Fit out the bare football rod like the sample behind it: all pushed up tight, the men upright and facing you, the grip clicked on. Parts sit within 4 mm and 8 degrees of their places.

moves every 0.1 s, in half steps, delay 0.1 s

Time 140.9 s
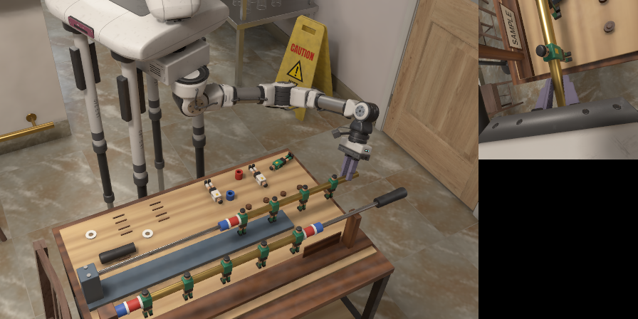C544 R595822558478586454457534584020e549800649

R468500484
R487500494
hold
hold
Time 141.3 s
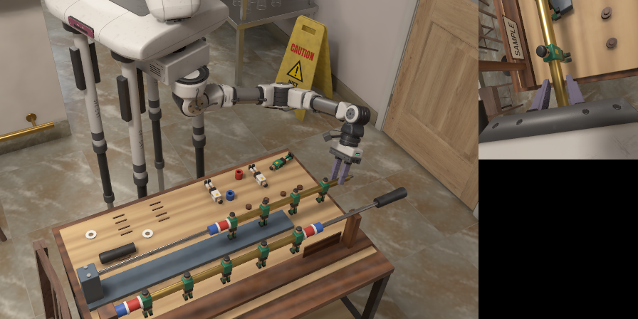C544 R591822556478586454457534584035e549801650

R500500500
hold
hold
hold
R501476508
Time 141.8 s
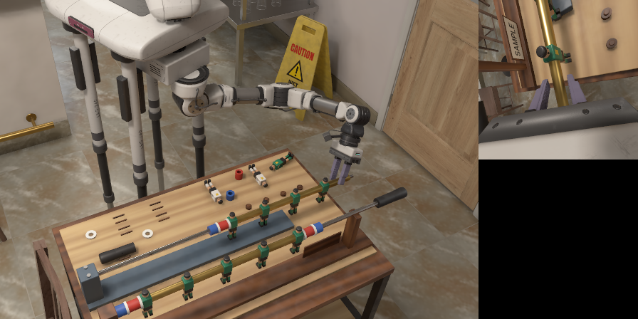C544 R590822556478586454457534584035e549801650

R497452520502500500503
R489440541509496497500
R476450559515492495500
R455480585533484485500
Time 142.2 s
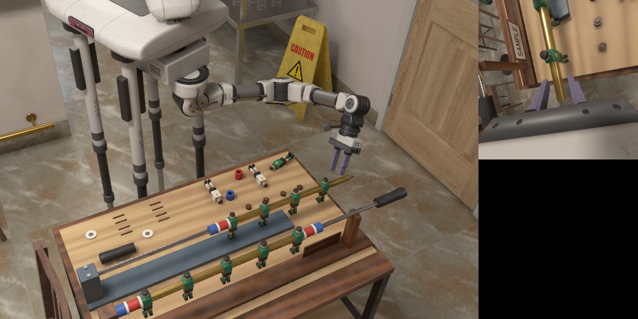C544 R588812563481589458455530584038e548795655

R435510604547476478500
R421534612556470471500
R416544611556470469500e444420588
R410548608555472467500e438386576
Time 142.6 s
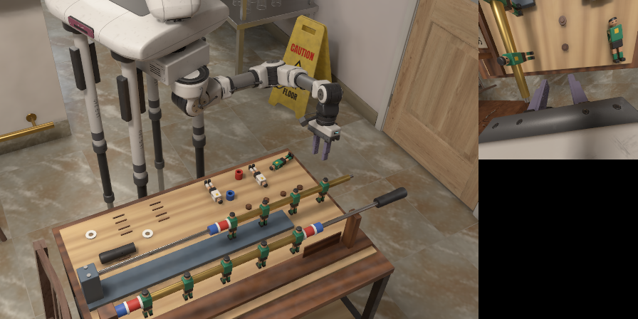C544 R574817585504599489443511582038e539784672

R407548603550474468500e441390561
R409552592542482471500e452430540
R420554575532492479500
R447556548518498489500
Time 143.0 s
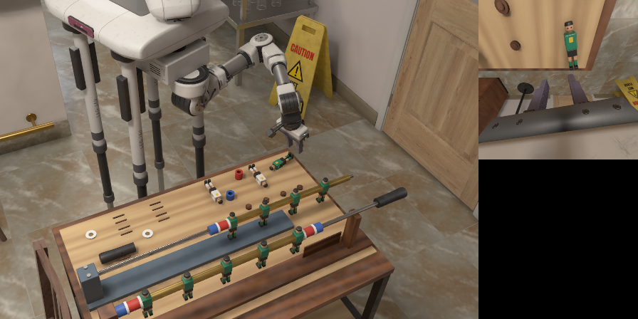C544 R556827604524595520434501575038e529768682

R474550522509500495500
R491532506
R498512502
hold
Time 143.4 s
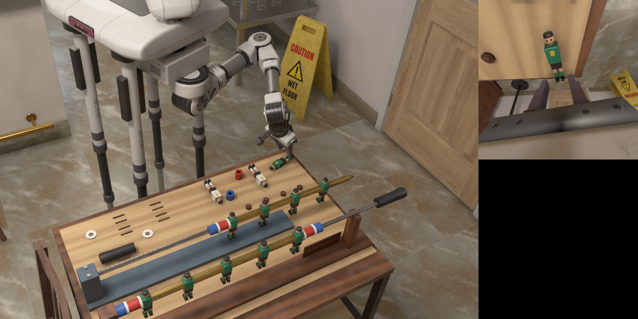C544 R552834607526594523434500575038e528769683

hold
R500526500
R502552500
R502562500500502500500
R500552498500502500462
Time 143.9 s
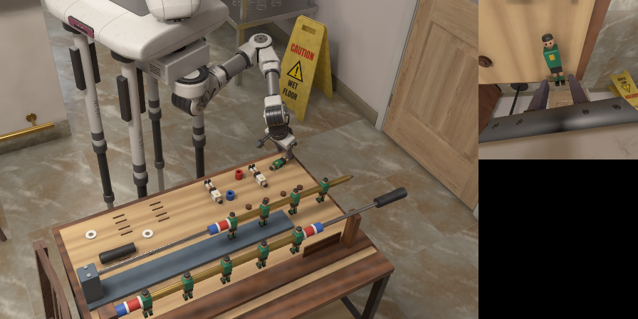C544 R553841607526594523434499575038e529773683

R498532500
R500514500
hold
hold
